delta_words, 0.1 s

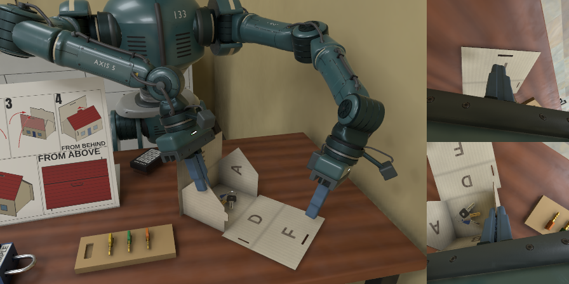R -27 380 543, 30 93 -22, -57 -1 -82, 1. L 190 428 513, -33 93 -14, -54 -31 -78, 0. Base. Camera 482, -1 47 88, 100 2 0

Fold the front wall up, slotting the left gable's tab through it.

R left 6 up 3 away 4 tipnear 2 tipright 3 close 1 L right 31 down 7 near 8 tipnear 2 ccw 2 tipright 6 open 1 B500500500
